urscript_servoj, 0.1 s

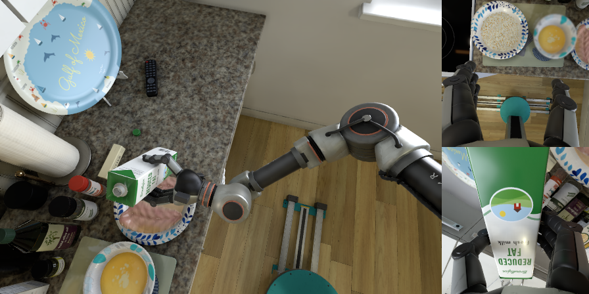R joints 53 56 -87 91 -49 -49 -3, 732 -357 176, 100 -4 1, 3 77 -64, 62, tips 0 -42 145, 23 39 146, 0 38 147, -23 37 147. L joints 118 22 -116 104 -94 65 -7, 562 74 241, 44 0 -90, 0 -100 0, 126, tips 0 76 145, 23 -74 147, 0 -74 147, -23 -74 147. Torso joints 821. Camera 505 -274 712, 11 -35 -93, -96 -27 -2
servoj([0.9244, 0.9746, -1.5228, 1.5915, -0.8628, -0.8599, -0.0438]) # right
rq_move(130) # right
set_thumb([0.000, -0.042, 0.145]) # right
set_index([0.023, 0.039, 0.146]) # right
set_middle([0.000, 0.038, 0.147]) # right
set_ring([-0.023, 0.037, 0.147]) # right
servoj([2.0555, 0.3799, -2.0322, 1.8064, -1.6491, 1.1270, -0.1292]) # left
rq_move(0) # left
set_thumb([0.000, 0.076, 0.145]) # left
set_index([0.023, -0.074, 0.147]) # left
set_middle([0.000, -0.074, 0.147]) # left
set_ring([-0.023, -0.074, 0.147]) # left
set_torso([0.821])

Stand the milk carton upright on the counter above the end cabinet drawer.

servoj([0.8885, 1.0403, -1.4651, 1.5715, -0.8816, -0.8283, 0.1197]) # right
rq_move(160) # right
set_thumb([0.000, -0.029, 0.143]) # right
set_index([0.023, 0.033, 0.146]) # right
set_middle([0.000, 0.030, 0.146]) # right
set_ring([-0.023, 0.028, 0.146]) # right
servoj([2.0554, 0.3797, -2.0329, 1.8081, -1.6503, 1.1272, -0.1271]) # left
